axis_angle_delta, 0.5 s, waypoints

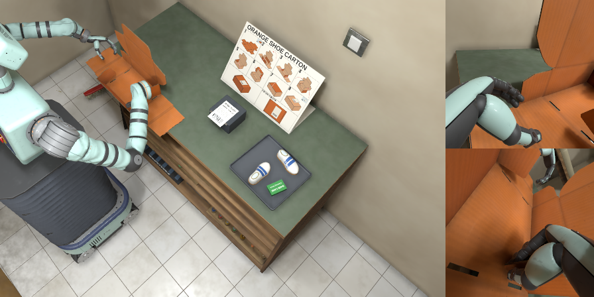R 502 -78 14, 23 -9 -97, 42 91 2, 0, tips 8 25 103, 17 33 102, 4 35 103. L 511 201 46, -15 -77 -62, -98 18 1, 49, tips 13 -8 104, 18 -70 105, 4 -70 106. Base. Camera -51 -1024 1503, 36 31 -88, 70 -71 4

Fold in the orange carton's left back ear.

right position: -0.1 -0.2 -1.0; rotation: -0.01 0.75 0.66 0.5; gripper: 0.0; thumb: 0.8 2.6 -1.0; index: -0.2 -1.4 -0.9; middle: 0.1 -0.6 -0.3
left position: 3.9 -2.3 0.0; rotation: 0.21 -0.39 -0.90 0.3; gripper: 4.9; thumb: 0.0 0.0 0.0; index: 0.0 0.0 0.0; middle: 0.0 0.0 0.0
base: 0.0 0.0 0.0
